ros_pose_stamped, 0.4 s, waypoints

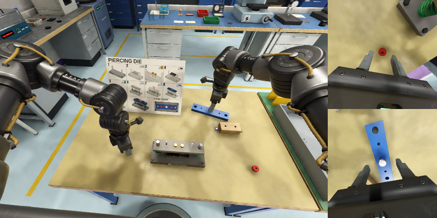R 667 -223 69, 0 0 -100, 95 -31 0, 74. L 389 191 53, 0 0 -100, -87 -50 0, 50. Base. Camera 128 6 629, 66 5 -75, 8 -100 0
right_pose: {position: {x: 0.6673, y: -0.2227, z: 0.0693}, orientation: {x: -0.808, y: -0.589, z: 0.000, w: 0.000}}
right_gripper: {position: 0.0742}
left_pose: {position: {x: 0.3892, y: 0.1909, z: 0.0532}, orientation: {x: -0.866, y: 0.499, z: 0.002, w: 0.002}}
left_gripper: {position: 0.0499}
base: {forward: 0.0000, left: 0.0000, turn_left: 0.000}

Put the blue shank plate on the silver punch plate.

right_pose: {position: {x: 0.6666, y: -0.2229, z: 0.0133}, orientation: {x: -0.810, y: -0.586, z: -0.002, w: -0.001}}
